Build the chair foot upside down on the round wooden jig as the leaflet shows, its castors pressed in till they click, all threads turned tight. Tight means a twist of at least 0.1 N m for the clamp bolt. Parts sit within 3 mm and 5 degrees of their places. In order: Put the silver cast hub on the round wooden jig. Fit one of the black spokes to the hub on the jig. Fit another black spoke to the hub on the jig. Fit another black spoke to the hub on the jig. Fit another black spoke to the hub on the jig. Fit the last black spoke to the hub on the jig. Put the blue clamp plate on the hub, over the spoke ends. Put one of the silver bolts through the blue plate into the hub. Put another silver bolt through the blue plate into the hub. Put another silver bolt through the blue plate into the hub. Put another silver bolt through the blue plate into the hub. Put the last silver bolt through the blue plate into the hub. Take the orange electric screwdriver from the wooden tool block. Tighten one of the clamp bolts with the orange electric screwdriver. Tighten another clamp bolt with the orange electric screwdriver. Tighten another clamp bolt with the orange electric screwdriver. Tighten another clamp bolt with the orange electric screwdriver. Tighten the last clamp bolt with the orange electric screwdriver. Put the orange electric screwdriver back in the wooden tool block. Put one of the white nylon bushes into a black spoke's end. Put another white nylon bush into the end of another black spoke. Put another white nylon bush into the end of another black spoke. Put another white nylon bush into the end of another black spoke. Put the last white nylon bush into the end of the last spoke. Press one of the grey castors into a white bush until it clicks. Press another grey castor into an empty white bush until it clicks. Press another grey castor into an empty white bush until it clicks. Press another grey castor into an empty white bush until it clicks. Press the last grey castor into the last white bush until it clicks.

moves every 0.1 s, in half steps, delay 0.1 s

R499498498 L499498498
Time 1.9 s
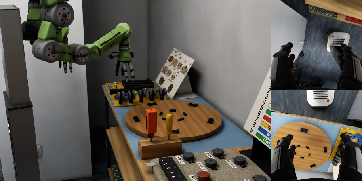C519 R484636699500600500456500590126t518426647i518574647m482574647r482426647e431592647 L380647791500600500544500410126t518574647i518426647m482426647r482574647e370601716

B501501495
B505503483
B510506466
B515509451
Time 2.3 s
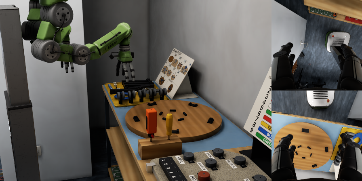C519 R485635696500600500459500591126t518426647i518574647m482574647r482426647e431592646 L384647791500600500541500409126t518574647i518426647m482426647r482574647e371601717

B518511440
B520512434
B520512433
B519511436
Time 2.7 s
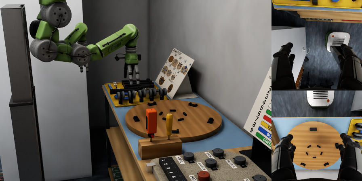C519 R495636684500600499476501597126t518426647i518574647m482574647r482426647e432592644 L413647795500600500524500403126t518574647i518426647m482426647r482574647e385601723

B517510443
B513508455
B509505470
B504502487
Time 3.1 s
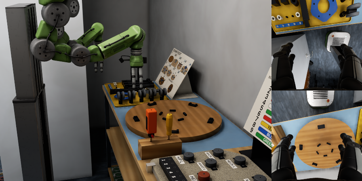C519 R501636671500600500492500600126t518426647i518574647m482574647r482426647e432592641 L437647794499600500508500400126t518574647i518426647m482426647r482574647e399601728

B502503489
B504506477
B508511460
B511515447
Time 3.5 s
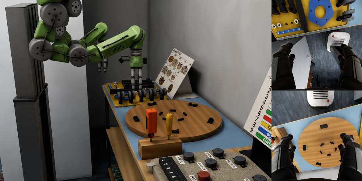C519 R501635666500600500498500600126t518426647i518574647m482574647r482426647e431592641 L444647792500600500503500400126t518574647i518426647m482426647r482574647e404601728

B513518438
B514519432
B514518432
B513516437
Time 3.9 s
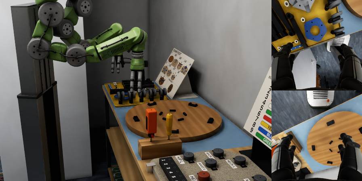C519 R503636653500600499516501599126t518426647i518574647m482574647r482426647e429592641 L471647788500600500484500401126t518574647i518426647m482426647r482574647e417601732

B511514448
B507511461
B504506478
hold
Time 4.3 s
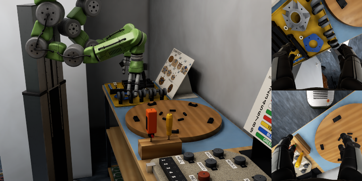C519 R502636642500600500531500595126t518426647i518574647m482574647r482426647e426592641 L490647780499600500470500405126t518574647i518426647m482426647r482574647e430601733

hold
hold
hold
hold
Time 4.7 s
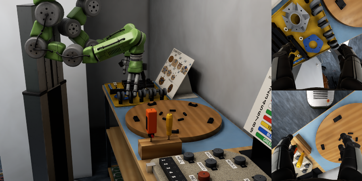C519 R501636642500600500531500595126t518426647i518574647m482574647r482426647e426592641 L489647780500600500470500405126t518574647i518426647m482426647r482574647e431601733

hold
hold
hold
hold
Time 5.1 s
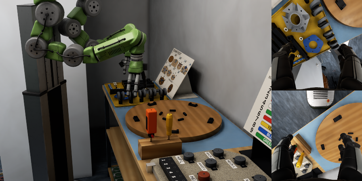C519 R501636642500600500531501595126t518426647i518574647m482574647r482426647e427592641 L490647780500600500470500405126t518574647i518426647m482426647r482574647e431601733

hold
Lt500504498i500496498m500496498r500504498
Lt500513492i500487493m500487493r500513493
Lt500521486i500478487m500478487r500522487
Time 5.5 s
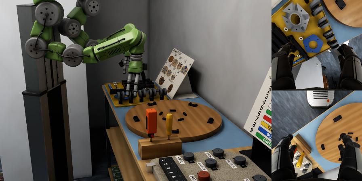C519 R501636642500600500531500595126t518426647i518574647m482574647r482426647e427592641 L489647780500600500470500405126t518577645i518424646m482424646r482576646e431601733

Lt500522484i500477485m500477485r500523485
Lt500515488i500484488m500484488r500516488
Lt500506494
hold
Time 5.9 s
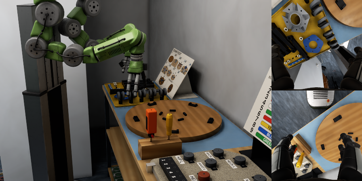C519 R501636642500600500531500595126t518426647i518574647m482574647r482426647e427592641 L489647780500600500470500405126t518601628i518400630m482400630r482600630e431601733

hold
R481510495 L513498512t500498502i500503502m500503502r500497502
R461520490e464526497 L532498527500502500500t500492506i500509505m500509505r500491505e515498512
R443520487e449528497 L550498540500506500500t500489509i500513508m500513508r500487508
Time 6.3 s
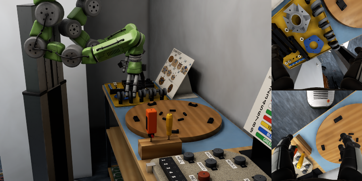C519 R499637641500600500530500595126t518426647i518574647m482574647r482426647e425592641 L492647781500600500469500405126t518600629i518401631m482401631r482599631e432601734

R436516485 L562498549500508500500t500489509i500513508m500513508r500487508
R432512484 L577498561501508498500t500498501i500501500m500501500r500499500
R432508484 L588498568501510498500t500492504i500512506m500512506r500488506
R432508484 L591496569502512499500t500498501i500501501m500501501r500499501
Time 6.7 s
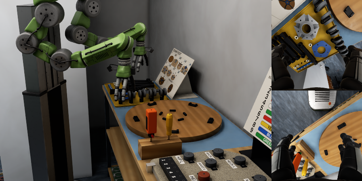C519 R485641638501600500531500595126t518426647i518574647m482574647r482426647e412597640 L507647793499600499464499407126t518589636i518412637m482412637r482588637e445599744

R432508484 L592496567502514499500t500498502i500502502m500502502r500498502
R432506482 L580498558503514497500t500499502i500499501m500499501r500501501
R430504482 L568498547503516497500t500498502
R430504482 L550504532503518497500t500492504i500514506m500514506r500486506
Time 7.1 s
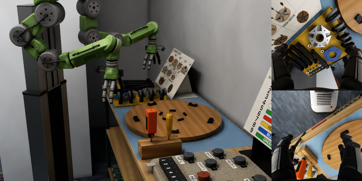C519 R472642635501600500531500595126t518426647i518574647m482574647r482426647e398598640 L526648806499600499455499411126t518585640i518415640m482415640r482585640e464595758

R428504481 L533512517501520496500t500498501i500501500m500501500r500499500
R430504482e466494505 L507530496501520496500i500498499m500498499r500502499e502530499
R430502482 L487546480503518497500
R438502484 L469562469502514499500
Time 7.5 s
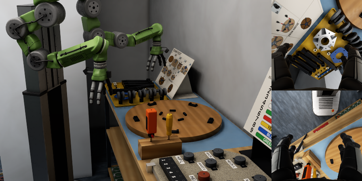C519 R457642632500600500531500595126t518426647i518574647m482574647r482426647e384598643 L531652808500600499443499418126t518583641i518418642m482418642r482582642e471595763

R450502487e465524514 L462570465501512498500t500501500e478524482
R471502492 L463574468500508500500
R488500497 L470570473502504499500
R498500499 L482560483501502498500
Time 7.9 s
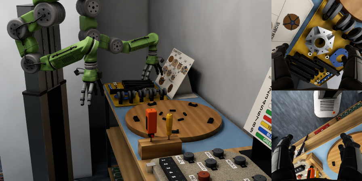C519 R448643630500600500531500595126t518426647i518574647m482574647r482426647e376602646 L524667802500600500437500423126t518584641i518417641m482417641r482583641e463602757

L490546491500502500500
L495524497
hold
hold
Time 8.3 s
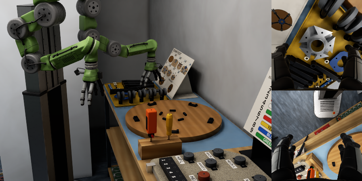C519 R448643630500600500531501595126t518426647i518574647m482574647r482426647e376602646 L522676800500600500436500423126t518584641i518417641m482417641r482583641e460607755

L498498499
L498498499
Le497518497
R497500497
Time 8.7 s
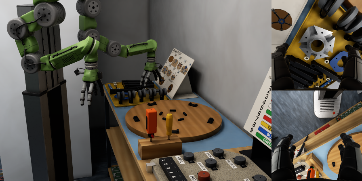C519 R448643630500600500531501595126t518426647i518574647m482574647r482426647e376602646 L522676800500600500436500423126t518584641i518417641m482417641r482583641e460607755

hold
R497500497
hold
hold
hold
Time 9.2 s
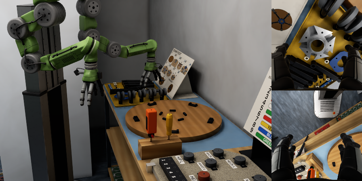C519 R448643630500600499531501595126t518426647i518574647m482574647r482426647e376602646 L522676800500600500436500423126t518584641i518417641m482417641r482583641e460608755

L498514499
L498530499
L498538499
L500540500501500498500
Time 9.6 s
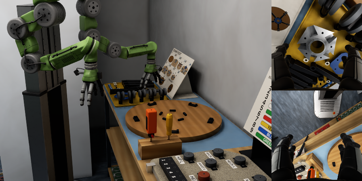C519 R448643630500600500531501595126t518426647i518574647m482574647r482426647e376602646 L522680800500600500436500423126t518584641i518417641m482417641r482583641e461609755

L498542499
L498540499
L498532499
L499522498
